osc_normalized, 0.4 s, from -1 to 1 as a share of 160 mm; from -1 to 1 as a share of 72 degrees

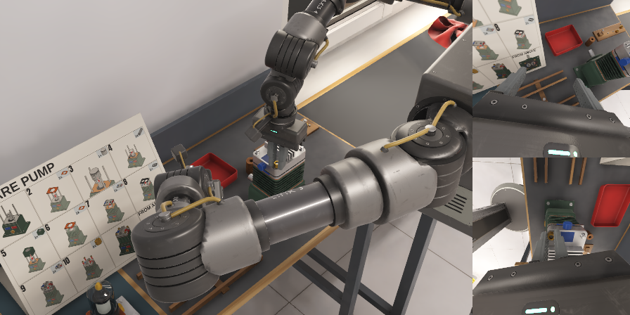R 427 93 213, 0 0 -100, 99 12 0, 12. L 519 280 196, 48 -46 -75, -69 -72 0, 94. Camera -101 934 1128, 45 -59 -67, -79 -61 0

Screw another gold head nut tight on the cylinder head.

[0.005, 0.000, -0.001, -0.001, -0.001, -0.644, 0.83, 0.000, 0.000, 0.000, 0.000, 0.000, 0.000, -0.71]
